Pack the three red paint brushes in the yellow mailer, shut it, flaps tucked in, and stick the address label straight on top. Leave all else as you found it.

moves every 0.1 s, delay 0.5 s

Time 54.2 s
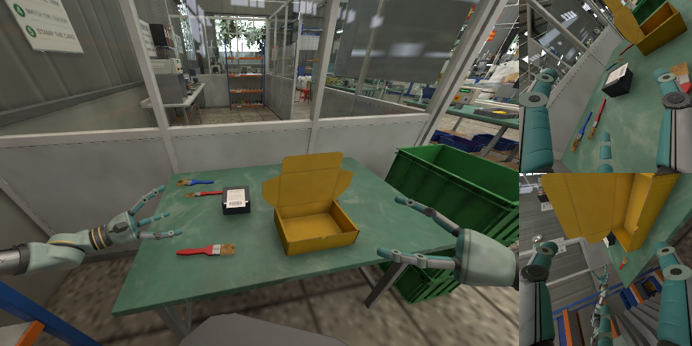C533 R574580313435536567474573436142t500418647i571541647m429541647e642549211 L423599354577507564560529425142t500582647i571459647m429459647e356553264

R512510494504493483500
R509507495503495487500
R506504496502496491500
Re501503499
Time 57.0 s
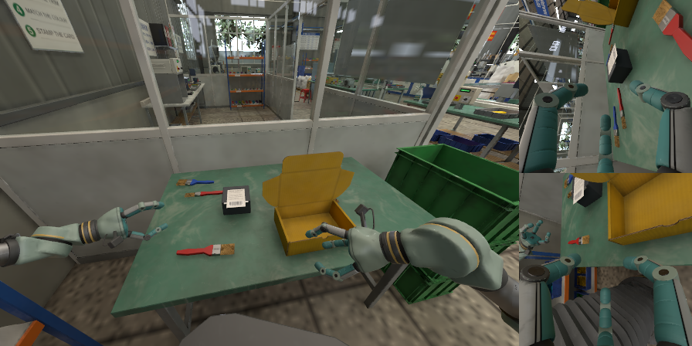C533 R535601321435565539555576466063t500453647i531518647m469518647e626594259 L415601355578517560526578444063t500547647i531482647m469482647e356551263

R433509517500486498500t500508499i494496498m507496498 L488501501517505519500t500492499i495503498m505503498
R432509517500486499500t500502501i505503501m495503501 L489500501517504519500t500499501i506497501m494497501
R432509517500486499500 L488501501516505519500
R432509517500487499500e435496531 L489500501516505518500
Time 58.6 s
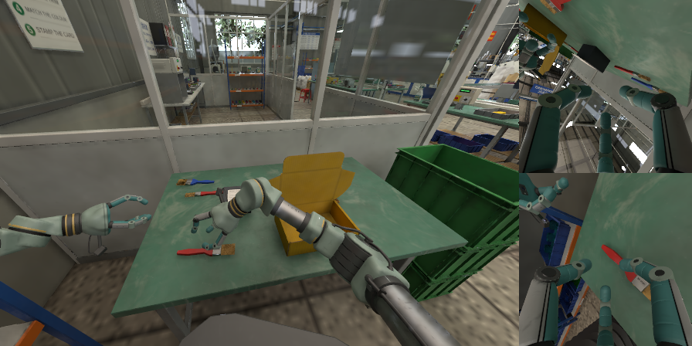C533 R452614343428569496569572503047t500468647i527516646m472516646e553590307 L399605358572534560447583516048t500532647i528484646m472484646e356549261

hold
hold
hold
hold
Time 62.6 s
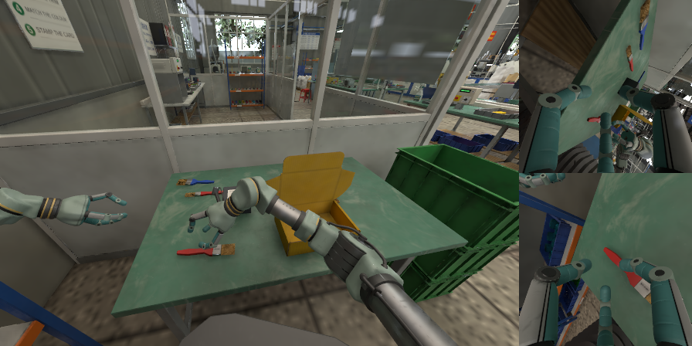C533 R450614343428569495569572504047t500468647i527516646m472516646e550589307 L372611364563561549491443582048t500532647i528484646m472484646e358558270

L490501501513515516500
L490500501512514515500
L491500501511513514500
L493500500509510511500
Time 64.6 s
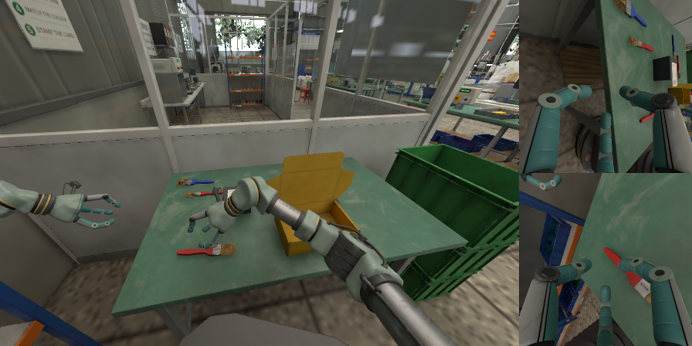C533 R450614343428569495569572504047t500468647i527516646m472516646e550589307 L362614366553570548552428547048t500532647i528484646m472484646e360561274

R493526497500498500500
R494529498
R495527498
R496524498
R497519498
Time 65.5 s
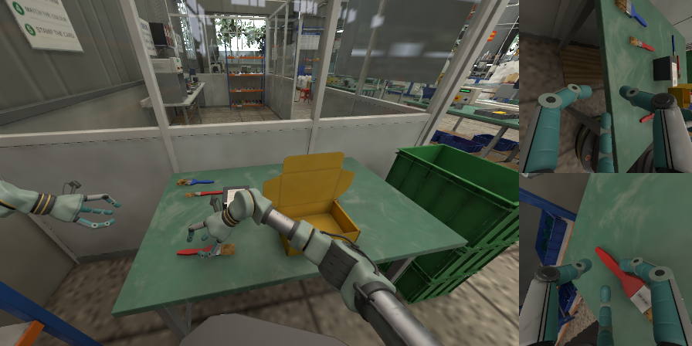C533 R447625342428569494569572505047t500468647i527516646m472516646e546594305 L362614366553570548552428547048t500532647i528484646m472484646e360561274

hold
hold
R501499498t500504500i497498500m503498500
R501500499t500512500i490495500m510495500
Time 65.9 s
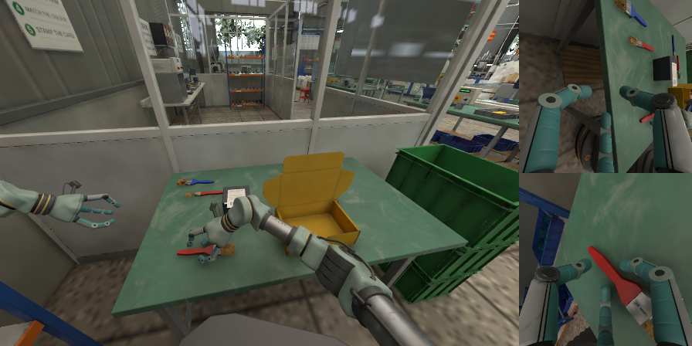C533 R446631342428569494569572505047t500468647i527516646m472516646e545597303 L362614366553570548552428547048t500532647i528484646m472484646e360561274

R502501499t500512500i490495500m510494500
R502501499t500512500i490494500m510494500
R503502498t500505500i492495500m509495500
R503502498t500505500i496497500m504498500
R503503499t500501500i499500500m501500500
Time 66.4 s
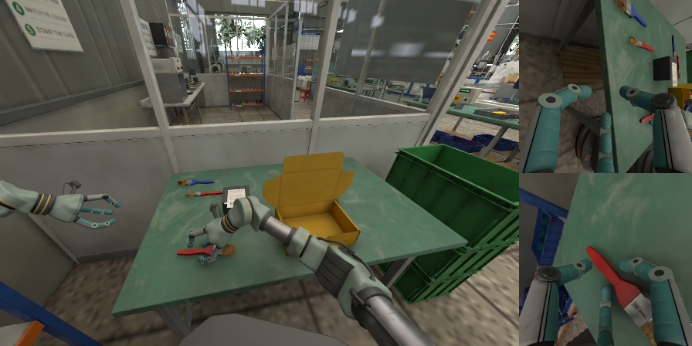C533 R446632342428569494569572505044t500471647i526515646m474515646e545597303 L362614366553570548552428547048t500532647i528484646m472484646e360561274

R503503499t500504498i495498497m505498497
R502503499t500508496i488495494m511495494
R502503499t500512494i484492491m517492491
R502501499t500511494i482492490m518492490
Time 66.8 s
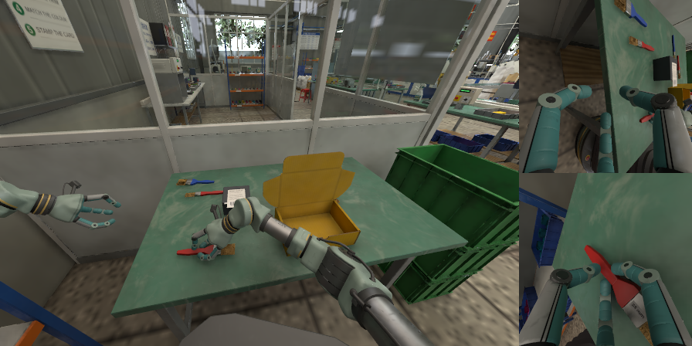C533 R447633342428569494569572505019t500483647i516508647m485509647e545598303 L362614366553570548552428547048t500532647i528484646m472484646e360561274

Rt500506496i482494490
R501496499t500505497i483496491m517495491
R500490499t500504498m517496491
R500480499
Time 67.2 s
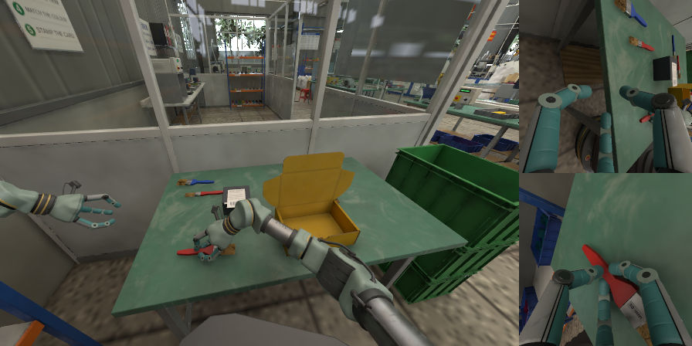C533 R447634342428569494569572505011t500490644i514505645m485505645e545598303 L362614366553570548552428547048t500532647i528484646m472484646e360561274

R501469498i482495490e501488506
R513463495501503501500m518496491e515491506
R527461492501507501500i483496491e531497503
R544467489501511501500t500503499m517496491
R556473486500514502500
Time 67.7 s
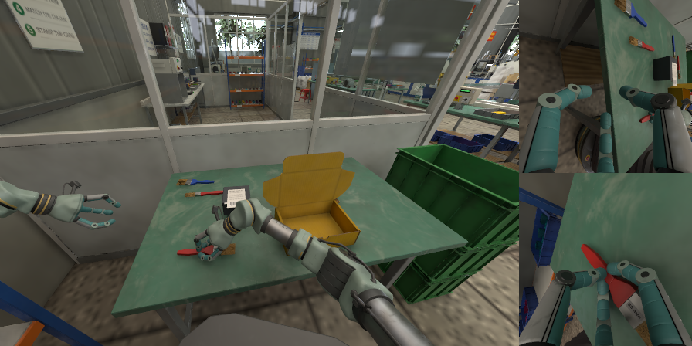C533 R447634342428569494569572505007t500493642i514503645m486503645e546598303 L362614366553570548552428547048t500532647i528484646m472484646e360561274

R564481484500515502500t500502499i483497491
R567485484500516502500i484497492m516497492
R567486484500516502500t500501499i485498492e562512477
R567487484500516502500i485498493m515498493e559511473
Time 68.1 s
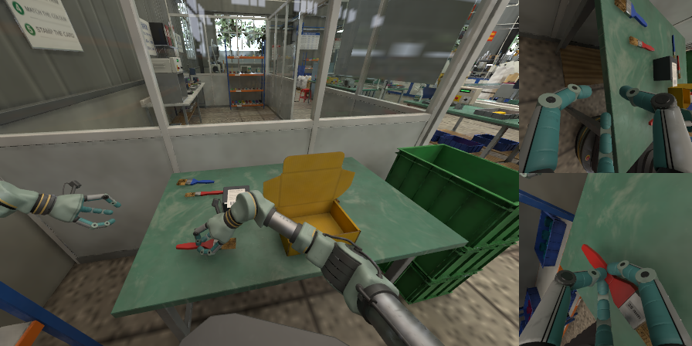C533 R449625342428569495569572505007t500494642i514503645m486503645e550596304 L363614366554570548552428547048t500532647i528484646m472484646e360561274

R567487484500516502500i484498492m516498492e557509470
R568488484500516502500i483497491m517497491e557506467
R568489484500516502500t500502499i482496491m518496491e555503465
R568490484500516502500i482496490e554502461
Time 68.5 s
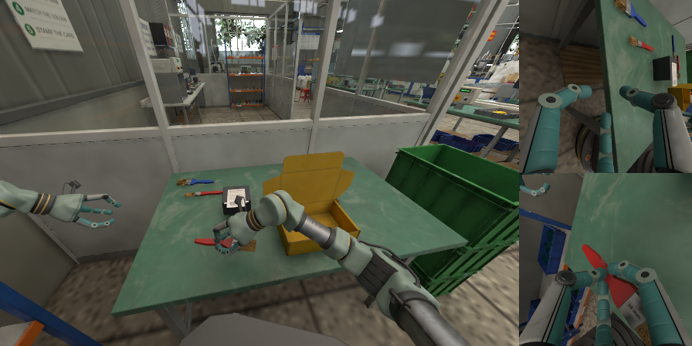C533 R469616338427568508567574493007t500494642i514503645m486504645e571599301 L362613366553570548552428547048t500532647i528484646m472484646e360561274

R568490485500516501500m518496490e552500459
R568492485501516501500 L501498499
R568493485501516501500
R568495484501516502500i481496490m519496490
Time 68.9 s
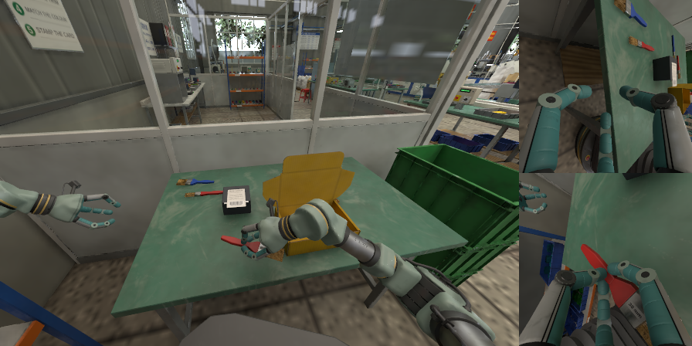C533 R490613334428566522563575481007t500494642i514504645m486504645e590602291 L362614366553570548552428547048t500532647i528484646m472484646e360562274

R568495484501516502500
R567495484501516502500
R563495486501515501500
R557495487501513501500i481497490
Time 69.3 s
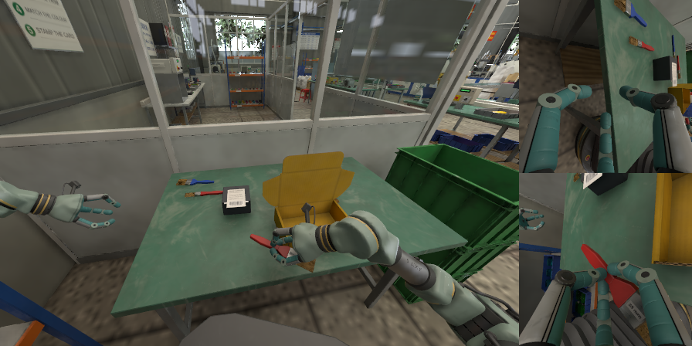C533 R512610329432565535557576470007t500494642i514504645m486504645e607602278 L362613366553570548552428547048t500532647i528484646m472484646e359562274

R545497490501510500500
R532497492500507500500m519497490
R518498496500504500500
hold
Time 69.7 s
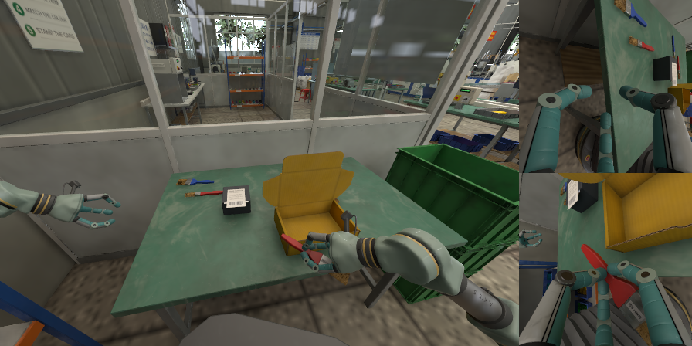C533 R531608325437563546550578463007t500494642i514504645m486504645e622600259 L362613367553570548552428547048t500532647i528484646m472484646e359562275

R503499499500501500500
Rt500501500i480497490
Rm520497490
hold
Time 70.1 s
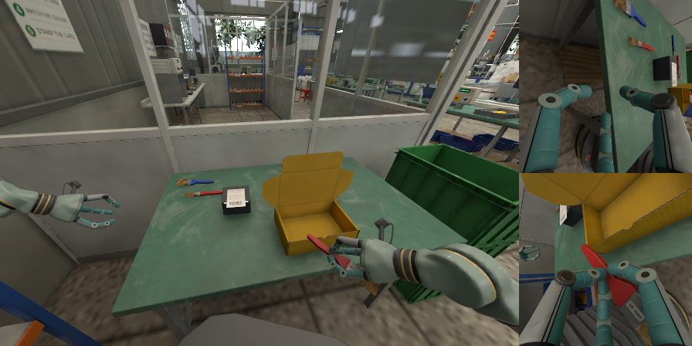C533 R550607322444562556544579456007t500494642i514504645m486504645e631595244 L362613367553570548552428547048t500532647i528484646m472484646e359562275

Ri481497490m519497490 B501500496
Ri481498490 B503501485
Rt500500501i482498491m518498491 B507502468
Rt500499501 B511503451
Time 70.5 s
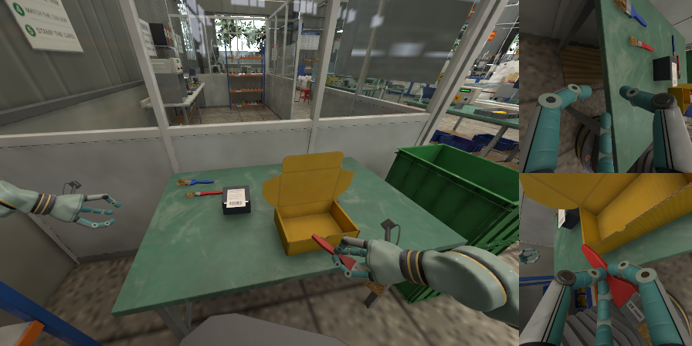C533 R552607322445562557543579455007t500494642i514504645m486504645e632595242 L362614367553570548552428547048t500532647i528484646m472484646e359562275

B514503438
R501500500t500498501i483499492m517498492 B516503429
Ri484499492m516499492 B517503425
Rt500498501 B517504426
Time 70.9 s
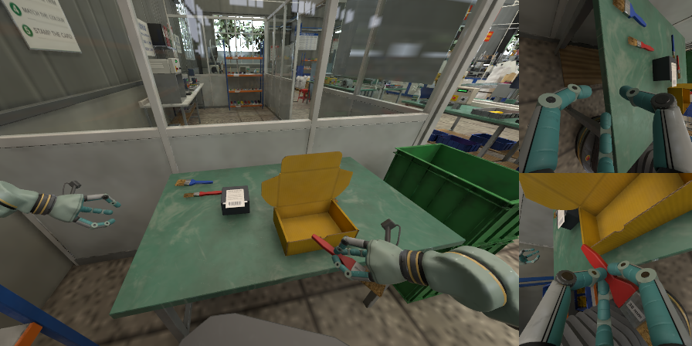C533 R552607322446562557543579455007t500494642i514504645m486504645e632595242 L362613367553570548552428547048t500532647i528484646m472484646e360562276

Ri484499493m516499493 L501498497501500500500 B515504432
Ri484498492m516498492 B513503442
Rt500501499i483498491m517497491 B510502456
B506501473
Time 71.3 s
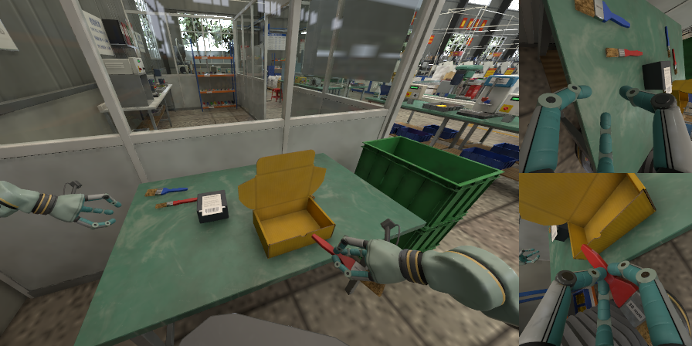C533 R552607322446562556543578455008t500493643i514504645m486504645e632595242 L362614367554570548552428547048t500532647i528484646m472484646e360562275

Rt500502499i482497491m518497491 L501497498
Rt500503499i480496490m520496490
Rt500504498i479496489m521496489
hold
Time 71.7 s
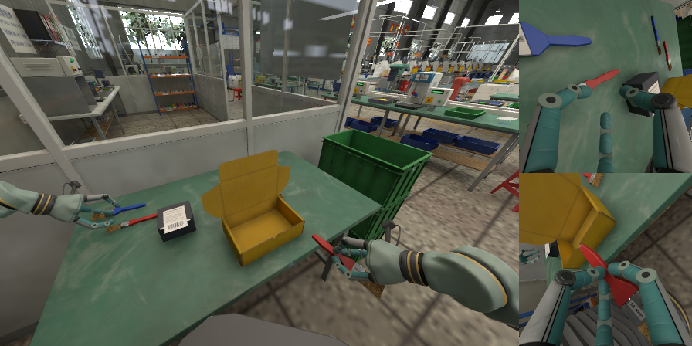C533 R552607321446562556543578455009t500491644i514505645m486505645e632595242 L362614366554569548552428546048t500532647i528484646m472484646e359562274

Rt500502499i480497490m520496490
Rt500501500m519496490
L501498499
Ri481497490
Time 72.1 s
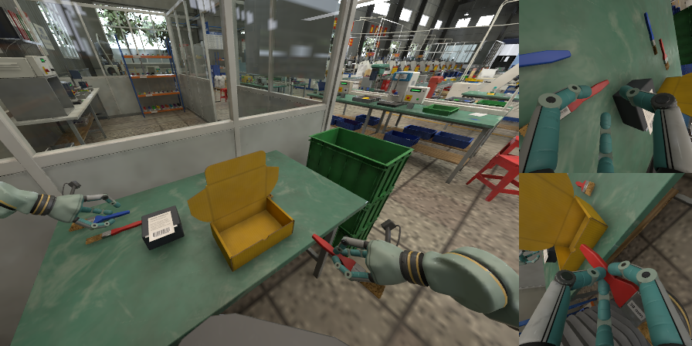C533 R552607321445562557543579455008t500493643i514505645m486505645e632595242 L362613366554569548552428546048t500532647i528484646m472484646e359562274

Rt501500500i482497491m518497491
Rt500499500
Ri482498491
hold
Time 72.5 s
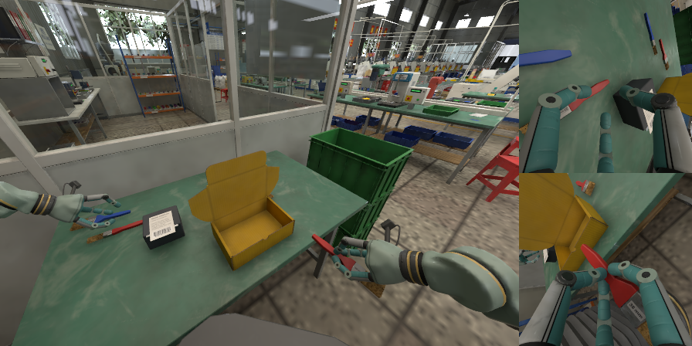C533 R552607322446562557543578455008t500494642i514505645m486505645e632595242 L362614367554569548552428546048t500532647i528484646m472484646e359562275

Rt500501500i480497490m519496490
R501497499i480496489m520496489 L501498498
R501492499t500502499i479496489 L500499496500501500500
R501483499t500501500i480497490 L499499495
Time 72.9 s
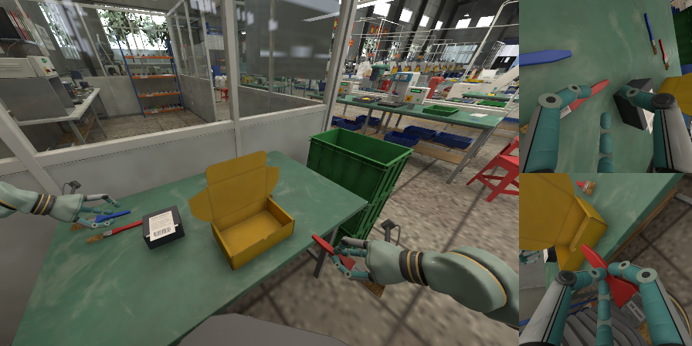C533 R552607321446562557543579455008t500493643i514505645m486505645e632595242 L362613367554569548552428546048t500532647i528484646m472484646e359562275

R501472498i481497490m519497490
R500466499t500499500
R500469498i482497491m518497491
R500476499t500499500i482498491
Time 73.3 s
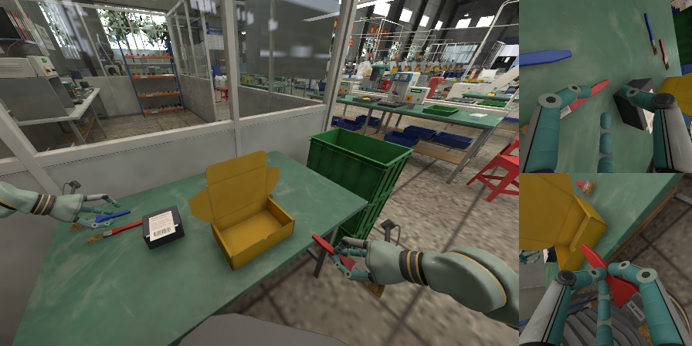C533 R552607321446562557543578455008t500493643i514505645m486505645e632595242 L362613367554569548552428546048t500532647i528484646m472484646e359562275

R501486499t500501500i480496489m520496489
Rt500502499i478496488m521496488
hold
Ri479496489m521496489
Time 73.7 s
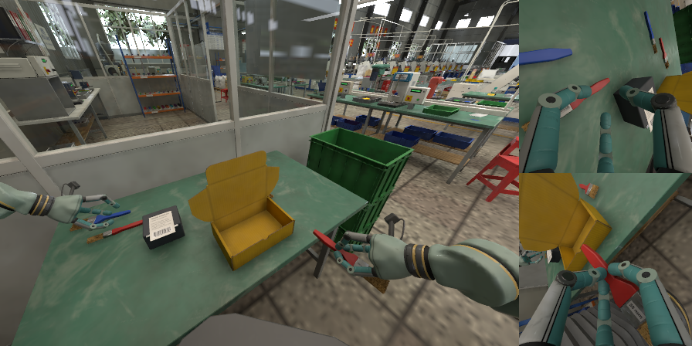C533 R552601321446562557543578455008t500493643i514505645m486505645e632591245 L361614366554569548552428546048t500532647i528484646m472484646e359562274

Rt500501500
hold
hold
Rm520496489 L501499499
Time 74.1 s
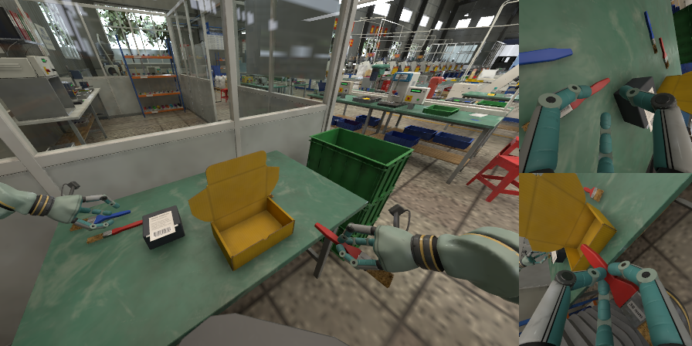C533 R552595321446562557543578455008t500493643i514505645m486505645e633589248 L361614366554569548552428546048t500532647i528484646m472484646e359562274

Rt501500500i480497490 L500499499
Rm519497490
Rt500499500i481497490
L501498499
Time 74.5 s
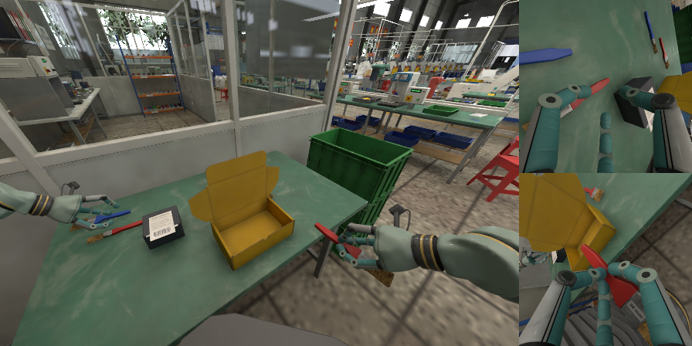C533 R552595321446562557543578455008t500493643i514505645m486505645e633589248 L361614366554569548552428546048t500532647i528484646m472484646e359562274

hold
Rt500501500i478496488m521496489
Rt500502500m522495488
Rt500502499i477495487 L501500499
Ri479496488m521496488 L502504500
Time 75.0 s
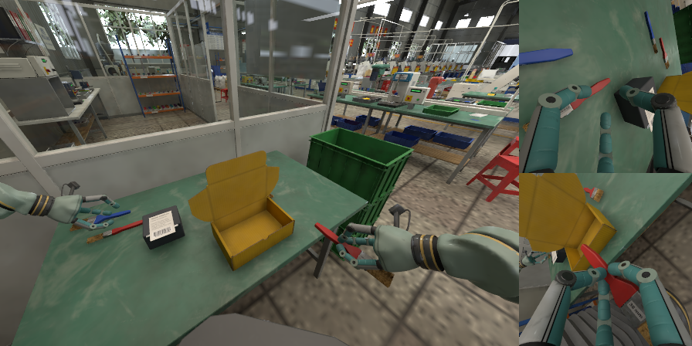C533 R552595321446562557543578455008t500493643i514505645m486505645e633589248 L361614366554569548552428546048t500532647i528484646m472484646e359562275

Rt501500500i480497489m520496489 L504511501
L506519503
L507525504
L507528504
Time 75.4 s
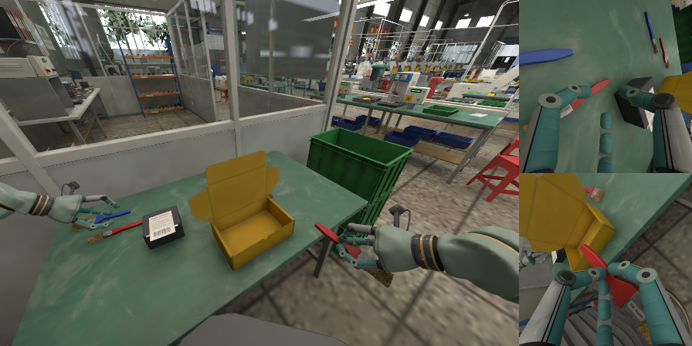C533 R552595321446562557543578455008t500493643i514505645m486505645e633589248 L361614366554569548552428546048t500532647i528484646m472484646e359562275

L506527503
L505524502
Ri480497490m520497490 L504520501
L503516500
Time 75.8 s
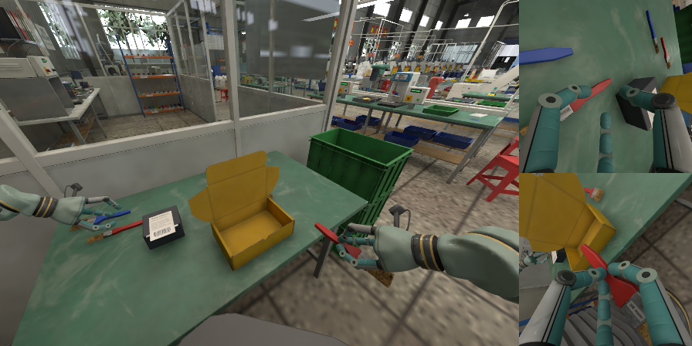C533 R552595321446562557543578455008t500493643i514505645m486505645e633589248 L362617367554569548552428546048t500532647i528484646m472484646e360563276

Rt500499501 L502512500
L502508500
hold
Ri481497490m519497490
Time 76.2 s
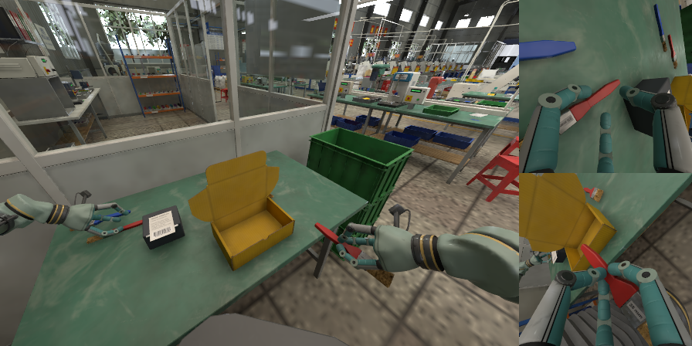C533 R552595321446562557543578455008t500493643i514505645m486505645e633589248 L364626368554569548552428546048t500532647i528484646m472484646e361568278

hold
Ri482498491m518497491 Li500499501m500499501
Rt500499500
hold
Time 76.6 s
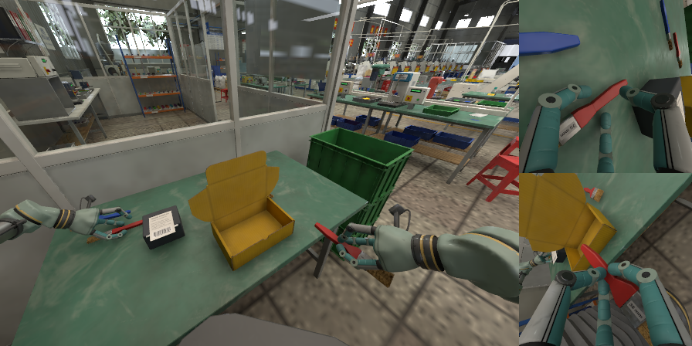C533 R552595321446562557543579455008t500493643i514505645m486505645e633589248 L364631369554569548552428546048t500532647i528484646m472484646e362571280

Lt500493500i495502500m506502500
Rt500501500i480496490m520497490 L501500499t500488500i489505500m511505500
Rt500502499i479496488m521496489 L501501498t500488500i489505500m511505500
L500501498t500488500i489506500m511506500
Ri480497489m520496489 L500500497t500497499i496502498m504502498
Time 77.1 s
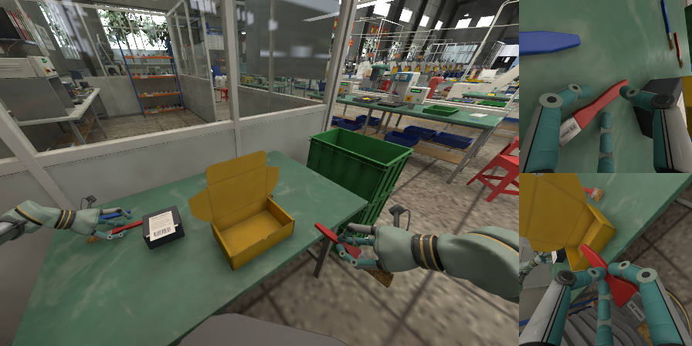C533 R552595322446562557543579455009t500492643i514505645m486505645e633589248 L364632369554569548552428546047t500532647i528485646m472485646e362571280

Ri480497490 L499501497t500491496i489506494m511506494
L499502497t500488493i483509490m517510490
Rm521496489 L499502498t500486493i481510489m519511489
Ri479496489 L500502498m518508490
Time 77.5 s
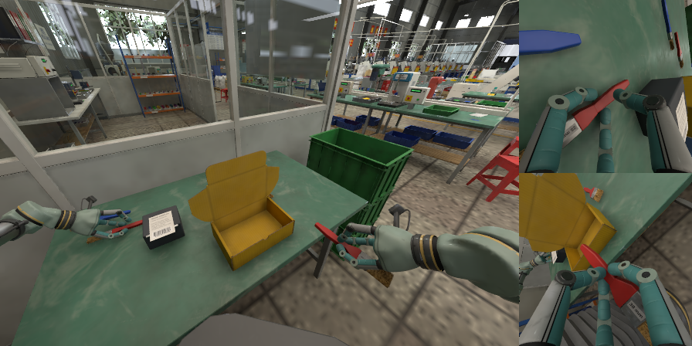C533 R552595321446562557543578455008t500492643i514505645m486505645e633589248 L364632369554569548552428546025t500520647i518490647m482489647e363571280

L500502498t500496498m518505490
Ri480497490m520496489 Lt500497499m519505490
hold
Ri480496489 L500499498
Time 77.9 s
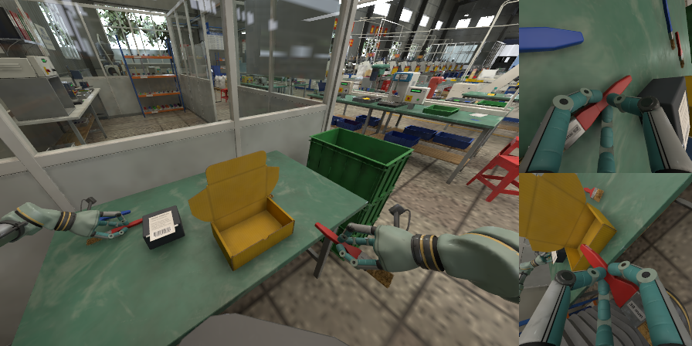C533 R552595321446562557543579455008t500493643i514505645m486505645e633589248 L364633368554569548552428546012t500511643i514494645m486495645e363572280

Ri479496489 L501495498
Rm521496489 L501488499
L502476499
L503462497
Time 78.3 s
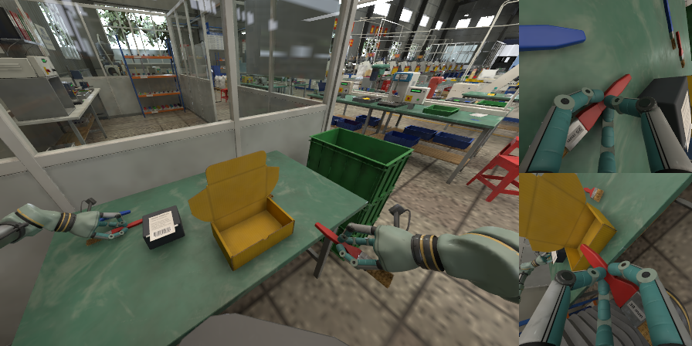C533 R552595321446562557543579455008t500493643i514505645m486505645e633589248 L364634368554569548552428546007t500506641i514497644m486497644e363572280

Ri480497490m520496489 L504450491500501500500i481505490
L505441484500502500500m519504489
Ri480496489 L507436475501503499500i481504490
Ri479496489 L511434468501504499500m520504489
L518437464501505499500
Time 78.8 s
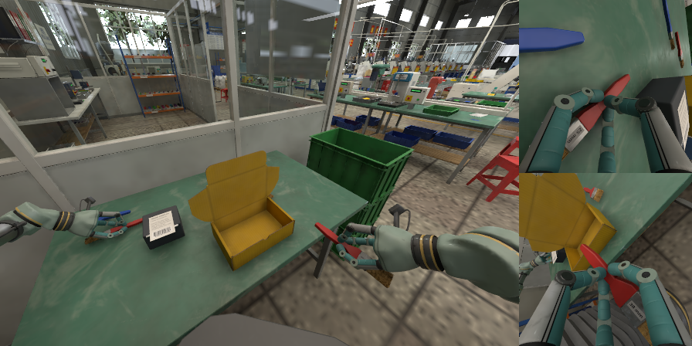C533 R552595321446562557543578455008t500493643i514505645m486505645e633589248 L364633368554569548552428546007t500506641i514497644m486497645e362571279

Rm521496489 L528443464501505499500t500498499
L540452468501505498500
Ri480496489 L551461472501505498500e498471469
Rm520496489 L560470476501505498500
